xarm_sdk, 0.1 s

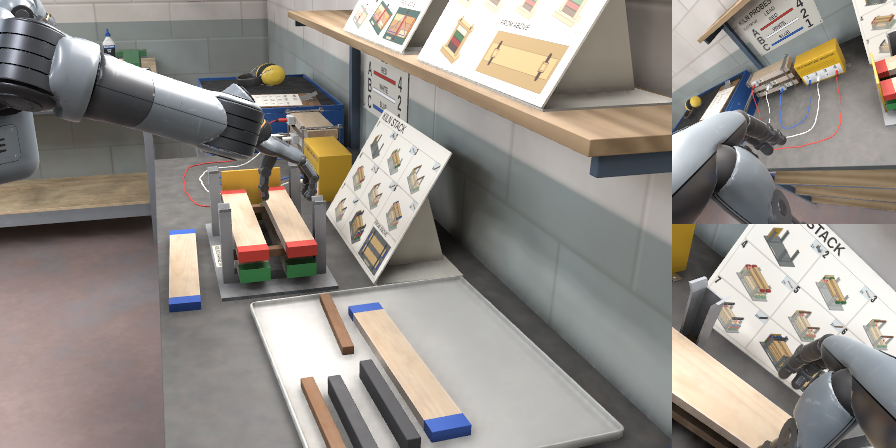R 669 -81 142, -1 0 -100, 84 -54 -1, 72, tips 17 2 123, 28 90 124, 6 90 125, -16 90 121. L 481 398 336, 0 0 -100, -100 0 0, 96, tips 17 13 122, 29 -106 123, 6 -107 125, -18 -107 121. Camera -332 -1139 625, 69 63 -36, 67 -74 0
right.set_servo_cartesian([669.2, -81.1, 142.3, -179.5, 0.1, 57.6])
right.set_gripper_position(639)
right.move_thumb(17.3, 1.7, 123.3)
right.move_index(27.6, 90.4, 124.5)
right.move_middle(5.6, 90.2, 124.5)
right.move_ring(-16.4, 89.6, 121.1)
left.set_servo_cartesian([481.0, 397.8, 336.3, 179.9, -0.1, -90.0])
left.set_gripper_position(850)
left.move_thumb(16.9, 12.7, 121.9)
left.move_index(29.1, -106.0, 123.5)
left.move_middle(5.6, -106.9, 124.6)
left.move_ring(-18.0, -107.0, 121.0)

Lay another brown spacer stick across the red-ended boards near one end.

right.set_servo_cartesian([651.7, -110.4, 177.2, -179.3, 0.3, 57.6])
right.set_gripper_position(620)
right.move_thumb(17.4, 3.3, 123.1)
right.move_index(27.2, 89.4, 124.5)
right.move_middle(5.6, 90.0, 124.6)
right.move_ring(-16.8, 89.7, 121.0)
left.set_servo_cartesian([480.6, 397.5, 336.7, 180.0, 0.0, -90.0])
